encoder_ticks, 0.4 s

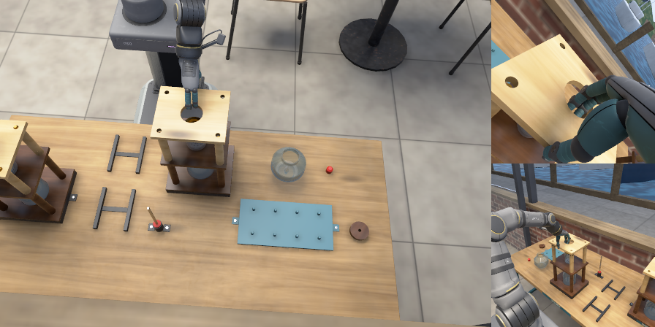R joints -91 29 -69 102 12 34 25, 486 231 350, 1 -3 -100, 100 -1 1, 44, tips 14 5 105, 20 61 106, 4 62 105. Torso joints 577. Base. Camera 1098 383 1206, -45 0 -90, -6 100 3
1012,2382,1261,3214,2185,2430,2329,44,14,5,105,20,61,106,4,62,105,577,0,0,2048

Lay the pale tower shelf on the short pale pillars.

1024,2391,1276,3229,2193,2405,2329,30,18,44,96,17,36,97,4,49,102,577,0,0,2048
